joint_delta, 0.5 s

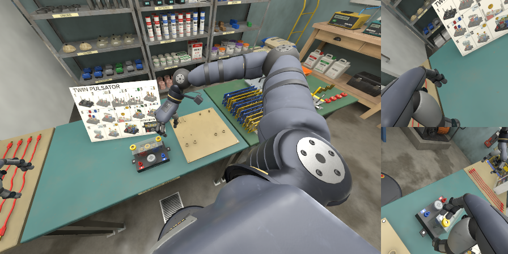R joints 101 61 -113 109 -55 54 117, 440 -194 169, 1 0 -100, -10 99 0, 46, tips 15 16 124, 24 78 125, 7 78 126, -10 40 66, -21 39 59. L joints 55 66 -52 112 63 -66 26, 544 297 195, 2 1 -100, -96 28 -2, 75, tips 15 -2 124, 24 -91 126, 7 -92 126, -10 -41 66, -22 -39 59. Torso joints 720. Base. Head -39 51. Camera 109 -48 618, 49 -39 -78, -63 -78 0

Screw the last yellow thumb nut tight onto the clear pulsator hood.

R540607511548503578482499t500501500i500500500m500501500r500500500l500500500 L500499500499500500499499t500500500i500500500m500500500r500500499l501500500 B500500500 E501500
